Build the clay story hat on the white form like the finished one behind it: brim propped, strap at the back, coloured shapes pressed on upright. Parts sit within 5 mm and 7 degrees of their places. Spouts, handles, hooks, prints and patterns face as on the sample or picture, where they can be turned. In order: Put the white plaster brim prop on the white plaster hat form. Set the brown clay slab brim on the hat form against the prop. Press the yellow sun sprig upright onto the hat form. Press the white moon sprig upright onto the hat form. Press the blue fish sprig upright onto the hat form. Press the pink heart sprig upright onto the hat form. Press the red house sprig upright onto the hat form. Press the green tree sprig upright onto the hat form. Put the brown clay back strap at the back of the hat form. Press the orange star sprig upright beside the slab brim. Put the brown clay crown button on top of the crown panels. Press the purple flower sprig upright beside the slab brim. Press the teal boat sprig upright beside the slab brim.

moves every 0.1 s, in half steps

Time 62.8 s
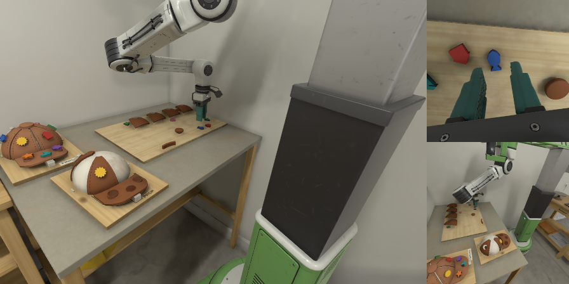C528 R494598490501600500460500408032e422526447

R511500512
hold
hold
hold
R499512498
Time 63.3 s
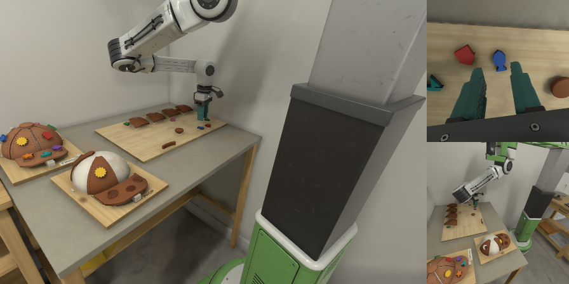C528 R495598490500600500459500409032e424527450

R499526498
R499540498
R498548497
R499544498
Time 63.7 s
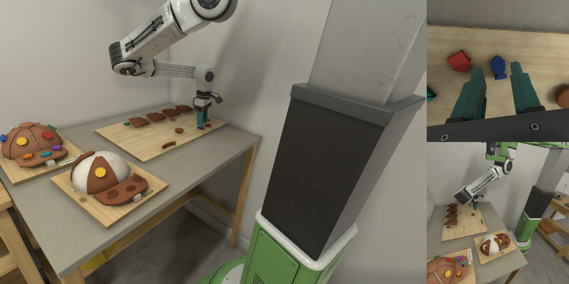C528 R494605490500600500459500409032e425530448

R502532499
R500516500
hold
hold
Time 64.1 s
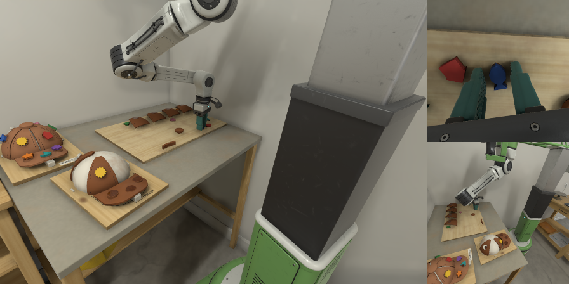C528 R494610490500600500459500409032e426532447

R500500500500502500468
hold
hold
hold
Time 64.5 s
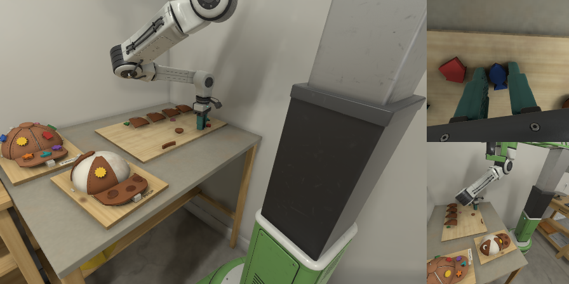C528 R494610490500600500458500409023e426532447

hold
hold
hold
hold
R493492500499498498500
